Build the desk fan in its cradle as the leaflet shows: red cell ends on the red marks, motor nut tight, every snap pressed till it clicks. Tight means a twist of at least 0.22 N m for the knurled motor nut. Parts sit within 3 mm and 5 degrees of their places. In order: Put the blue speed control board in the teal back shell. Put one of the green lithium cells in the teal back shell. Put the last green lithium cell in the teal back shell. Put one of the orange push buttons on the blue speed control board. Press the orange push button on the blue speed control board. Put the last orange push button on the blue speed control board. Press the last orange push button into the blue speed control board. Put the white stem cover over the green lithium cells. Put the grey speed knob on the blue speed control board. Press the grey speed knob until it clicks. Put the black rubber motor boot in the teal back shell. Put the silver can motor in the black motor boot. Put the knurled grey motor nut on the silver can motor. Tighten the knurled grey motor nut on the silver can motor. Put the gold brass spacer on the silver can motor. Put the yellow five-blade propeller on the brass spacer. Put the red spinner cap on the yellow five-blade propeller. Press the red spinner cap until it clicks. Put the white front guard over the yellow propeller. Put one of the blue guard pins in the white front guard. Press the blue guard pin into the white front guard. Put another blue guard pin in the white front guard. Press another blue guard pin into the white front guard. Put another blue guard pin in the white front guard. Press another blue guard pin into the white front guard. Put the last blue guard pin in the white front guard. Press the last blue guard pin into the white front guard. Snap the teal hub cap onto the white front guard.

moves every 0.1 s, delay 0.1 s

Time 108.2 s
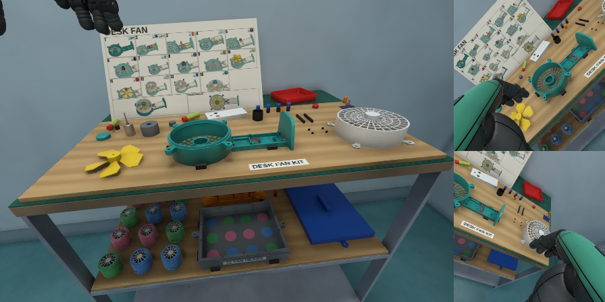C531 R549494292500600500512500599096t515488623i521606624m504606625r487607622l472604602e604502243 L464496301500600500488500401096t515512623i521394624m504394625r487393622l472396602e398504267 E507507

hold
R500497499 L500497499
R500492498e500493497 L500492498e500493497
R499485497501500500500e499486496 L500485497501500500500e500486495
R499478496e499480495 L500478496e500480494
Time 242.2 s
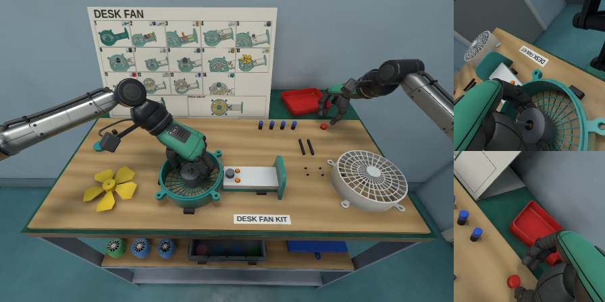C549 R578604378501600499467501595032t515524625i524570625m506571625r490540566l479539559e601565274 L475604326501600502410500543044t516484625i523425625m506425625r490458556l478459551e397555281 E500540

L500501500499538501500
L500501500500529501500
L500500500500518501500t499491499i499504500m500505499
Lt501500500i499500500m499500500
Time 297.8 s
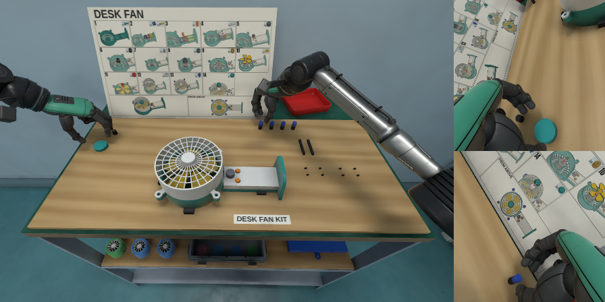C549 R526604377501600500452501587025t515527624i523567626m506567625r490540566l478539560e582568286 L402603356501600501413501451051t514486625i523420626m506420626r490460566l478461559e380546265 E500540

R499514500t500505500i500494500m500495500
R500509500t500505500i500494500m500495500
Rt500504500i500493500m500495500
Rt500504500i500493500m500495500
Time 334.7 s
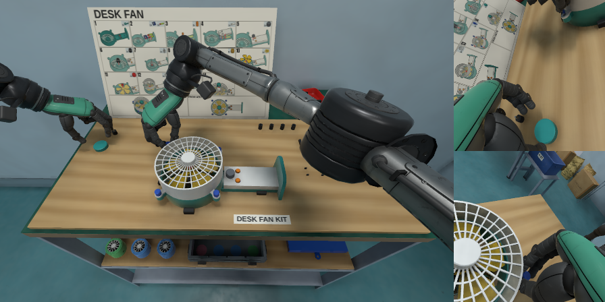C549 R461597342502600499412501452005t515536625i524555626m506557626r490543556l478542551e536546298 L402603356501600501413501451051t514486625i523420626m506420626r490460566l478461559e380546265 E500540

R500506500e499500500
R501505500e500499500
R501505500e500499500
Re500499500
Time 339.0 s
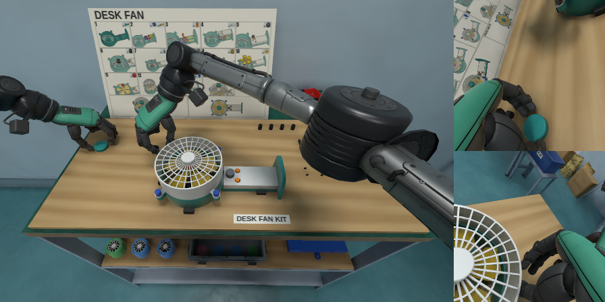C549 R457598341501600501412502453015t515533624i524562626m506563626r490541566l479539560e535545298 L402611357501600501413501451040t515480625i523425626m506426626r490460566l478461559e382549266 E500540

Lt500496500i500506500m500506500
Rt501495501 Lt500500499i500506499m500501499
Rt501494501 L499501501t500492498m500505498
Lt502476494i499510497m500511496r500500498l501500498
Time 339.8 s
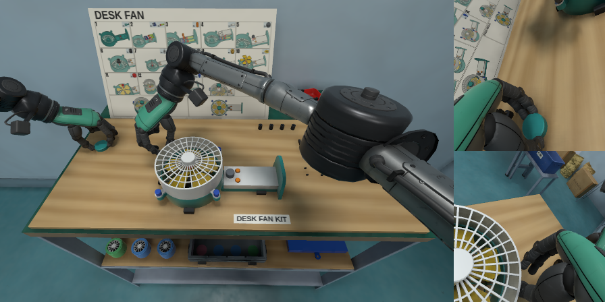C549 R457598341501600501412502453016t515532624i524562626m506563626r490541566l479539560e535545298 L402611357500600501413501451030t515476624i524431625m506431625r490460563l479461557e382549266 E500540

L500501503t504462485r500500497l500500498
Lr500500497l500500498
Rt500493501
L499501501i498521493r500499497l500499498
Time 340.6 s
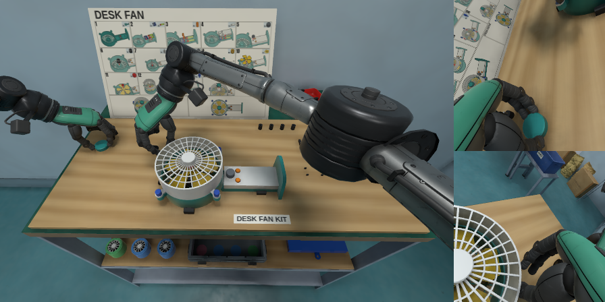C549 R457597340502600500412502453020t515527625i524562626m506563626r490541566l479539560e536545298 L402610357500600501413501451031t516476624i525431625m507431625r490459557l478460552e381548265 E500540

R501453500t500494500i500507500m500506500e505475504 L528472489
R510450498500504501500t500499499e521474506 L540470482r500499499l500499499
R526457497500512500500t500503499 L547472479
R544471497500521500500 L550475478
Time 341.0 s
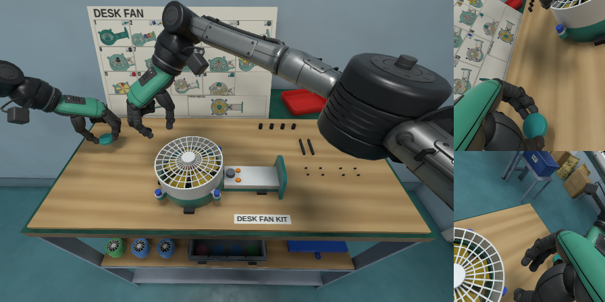C549 R462578340501600501409501459031t515523625i524569626m506569626r490541566l479539560e546535301 L417598351500600501413501451030t516476624i525431625m507431625r490458556l478458551e378544260 E500540

R554485496500527500500 L552477479e496490494
R559496495500529500500 L553478478
R559502494499529500500e575493480 L552479478
R558505493499529501500e569493474 L552481477
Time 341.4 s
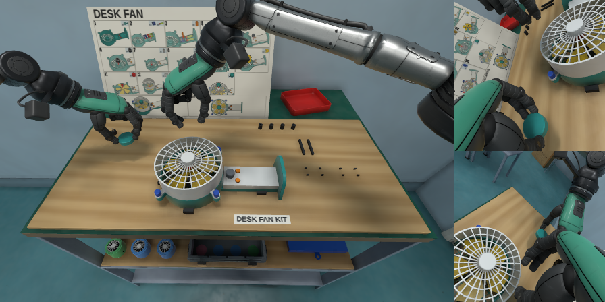C549 R484575338501600501400501497030t515524624i524569626m506569626r490541566l479539560e577532297 L437589342500600501413500451030t516476624i525431625m507431625r490458556l478458551e376541258 E500540

R558507493499530500500 L552482478
R559509493500529500500 L553483478
R559510494500529500500 L553484478
R558509495499529500500 L552487478
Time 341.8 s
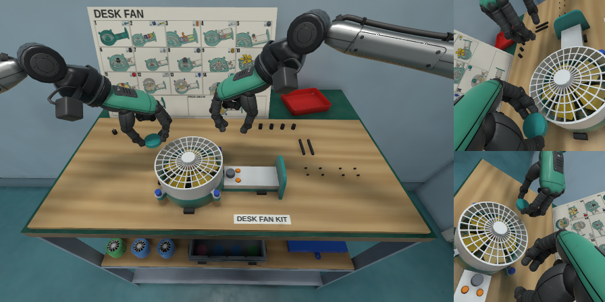C549 R508578336500600501407500538030t515524624i524569626m506569626r490541566l479539560e601531283 L459582334500600501413501451030t516476624i525431625m507431625r490458556l478458551e379540263 E500540

R558509495499529500500e538498459 L549493479e513497521
R558510495499529499500e534498458 L538501483
R558510494500529499500 L523509490
R555510494500529499500 L510512495
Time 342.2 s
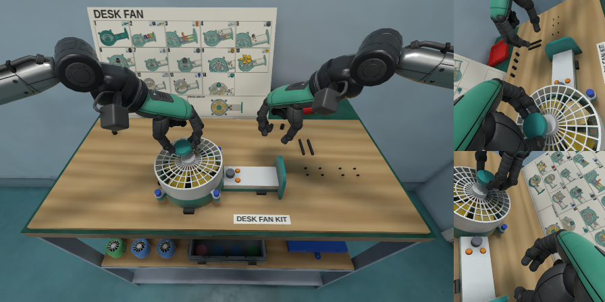C549 R531582334500600500430500572030t515524624i524569626m506569626r490541566l479539560e616531265 L475582327500600501413501451030t516476624i525431625m507431625r490458556l478458551e383540270 E500540

R552509495499527500500
R543508496499522500500
R532505497500516499500
R519503499500510499500 Lt505462484i496521493m499519492r499499500
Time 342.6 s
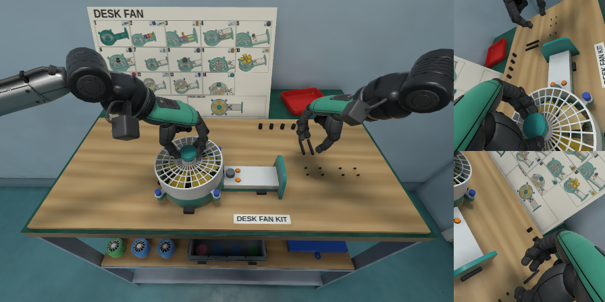C549 R550585332500600500458499591030t515524624i524569626m506569626r490541566l479539560e622533252 L475584327500600501413501451030t516476624i525431625m507431625r490458556l478458551e383541270 E500540

R508501500
hold
L500500500
hold
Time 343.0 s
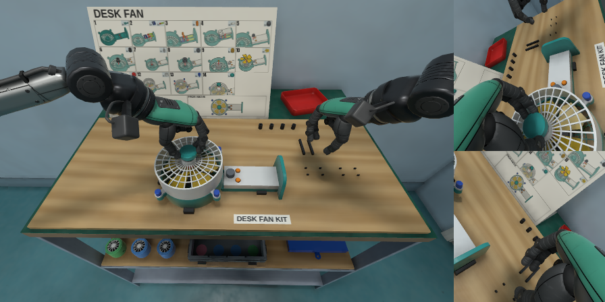C549 R551585332500600500460500592030t515524624i524569626m506569626r490541566l479539560e623533251 L475584327500600501413501451031t516476624i525431625m507431625r490457556l478458551e383541270 E500540

hold
hold
hold
L500499499
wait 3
L499502499500500501500
L499504499501500502500
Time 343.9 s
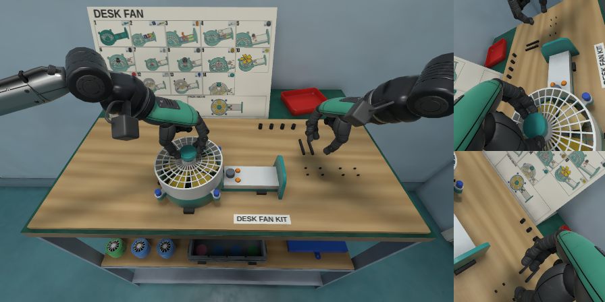C549 R551585332500600500460500592030t515524624i524569626m506569626r490541566l479539560e623533251 L475584326500600501413501451031t516476624i525431625m507431625r490457556l478458551e383541270 E500540

L499506499
L500507500
L500507500
L500506500
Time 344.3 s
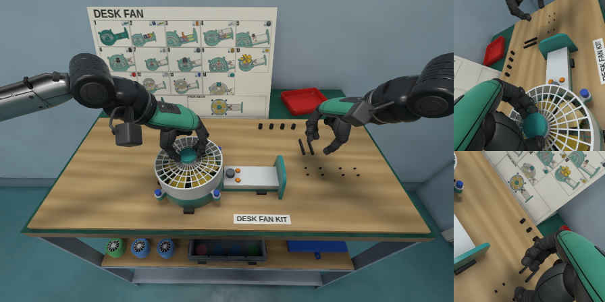C549 R551585332500600500460500592030t515524624i524569626m506569626r490541566l479539560e623533251 L475587326499600502413500451031t516476624i525431625m507431625r490457556l478458551e383541270 E500540

L499505500
L499505499
L499507499
L499509499
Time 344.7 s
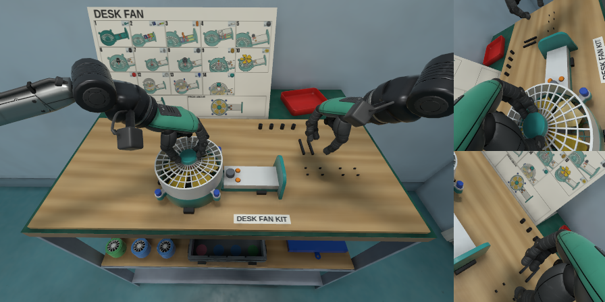C549 R551585332500600500460500592030t515524624i524569626m506569626r490541566l479539560e623533251 L475588326499600503413500451030t516476624i525431625m507431625r490457556l478458551e383542270 E500540

L499510499
L499510499
hold
hold
Lt503461485i497519494
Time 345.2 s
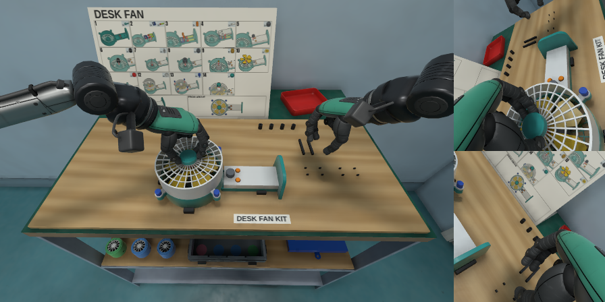C549 R551585332500600500460500592030t515524624i524569626m506569626r490541566l479539560e623533251 L475588327499600503413501451030t516477624i525432625m507431625r490457556l478458551e383542270 E500540

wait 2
L499505499
L499501499t502470490i497515496m499515495
Lt501489498i499505499m500505499
Lt500501500i500499500m500500499
L499502499t500501500m500499500
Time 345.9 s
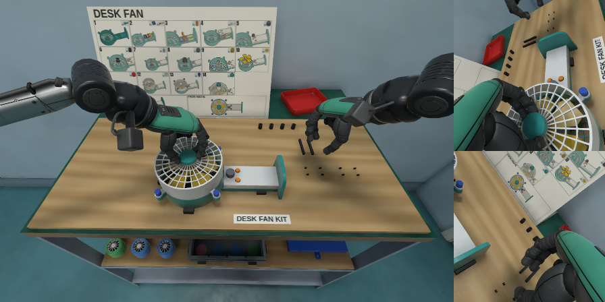C549 R551585332500600500460500592030t515524624i524569626m506569626r490541566l479539560e623533251 L475588326499600502413500451032t516478624i525431625m507430625r490457556l478458551e383542269 E500540

Lt500502500i500499500m500499500
Lt500502500i500498500m500499500
Lt500506500i500495500m500495500r500501501l500501501
Lt500507500i499491500m500491500r500502504
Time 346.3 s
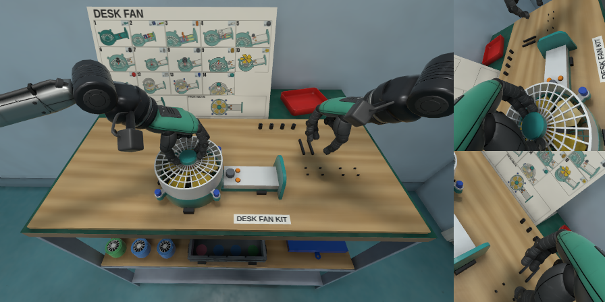C549 R551585332500600500460500592030t515524624i524569626m506569626r490541566l479539560e623533251 L475588326499600502413500451037t516480624i525428626m507428625r490457556l478458551e383542269 E500540

Lt500504500i499494500m500492500r500501503l501502505
Lm500497500r500501507l501501503
L500499500t499501500l501501506
L499493500r500501505
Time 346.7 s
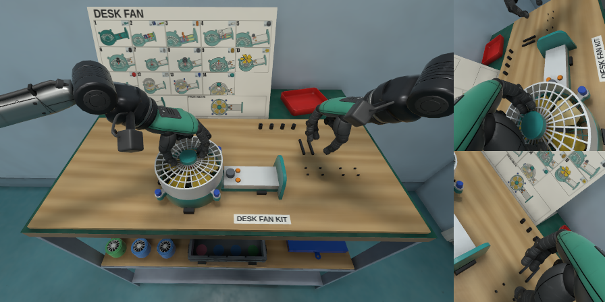C549 R551585332500600500460500592030t515524624i524569626m506569626r490541566l479539560e623533251 L475588326499600502413500451050t516485624i524421626m507420625r490459562l478460555e383542269 E500540

L496485500r500500502l501501504
L485479498r500500501
L472476497r500500501
L460479495
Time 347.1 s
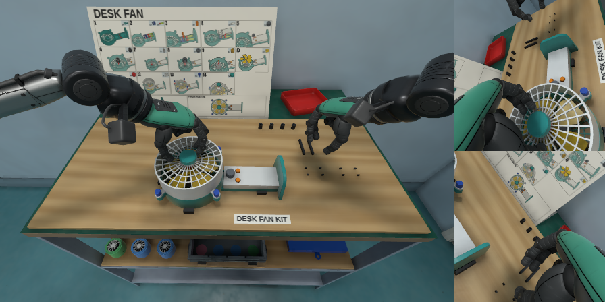C549 R551585332500600500460500592030t515524624i524569626m506569626r490541566l479539560e622533251 L471582325499600502413500451050t515486624i524421626m507421625r490460566l479461559e380539265 E500540

L453483494
L449488493499500500500
L449490493
L449492493499500499500
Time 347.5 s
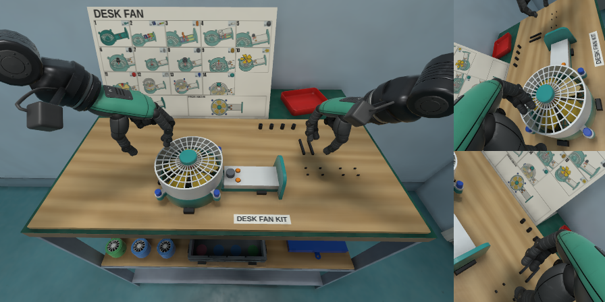C549 R551585332500600500460500592030t515524624i524569626m506569626r490541566l479539560e623533251 L452576323499600502413500451050t515486624i524421626m507421625r490460566l479461560e373536249 E500540

L449492493
L453493494
L459494495
L469496496
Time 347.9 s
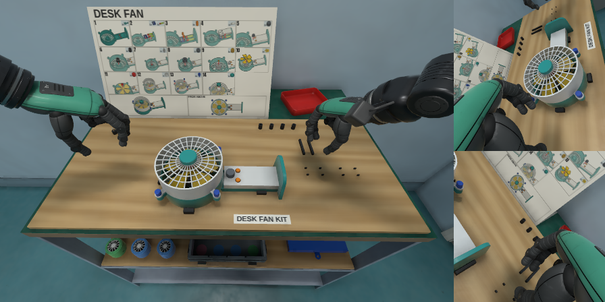C549 R551585332500600500460500592030t515524624i524569626m506569626r490541566l479539560e623533251 L432572320500600502413501451050t515486624i524421626m507421625r490460566l479461560e370534236 E500540

L479497497
L490498499
hold
hold
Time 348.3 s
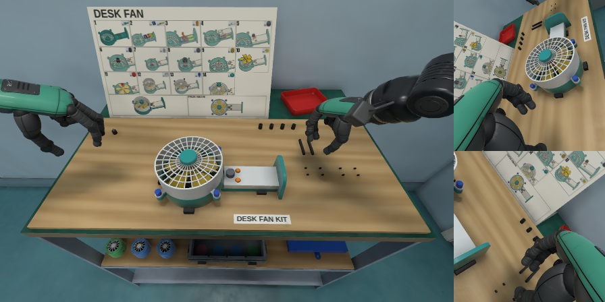C549 R551585332500600500460500592030t515524624i524569626m506569626r490541566l479539560e623533251 L425571319500600502413501451050t515486624i524421626m507421625r490460566l479461560e369533233 E500540

hold
hold
hold
hold
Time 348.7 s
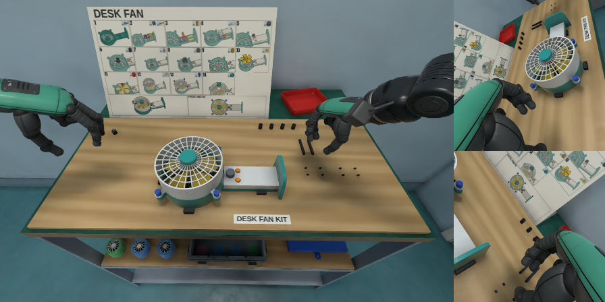C549 R551585332500600500460500592030t515524624i524569626m506569626r490541566l479539560e623533251 L425571319500600501413500451050t515486624i524421626m507421625r490460566l479461560e369533233 E500540

hold
hold
hold
hold
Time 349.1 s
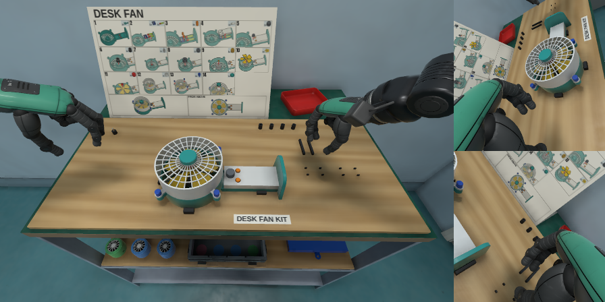C549 R551585332500600500460500592030t515524624i524569626m506569626r490541566l479539560e623533251 L425571319500600501413500451050t515486624i524421626m507421625r490460566l479461560e369533233 E500540

done
